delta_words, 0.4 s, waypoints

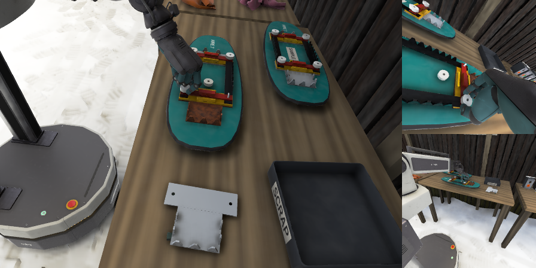R 2 419 558, -1 100 0, 85 1 -53, 19, tips 15 30 122, 24 63 123, 5 64 123, -8 28 65, -17 31 56. Base. Camera 1338, 8 73 68, 99 -10 0

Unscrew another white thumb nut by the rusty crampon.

R left 2 down 1 ccw 47 close 15t500513496i499493498m500491497r500500498l500500501 B500500500
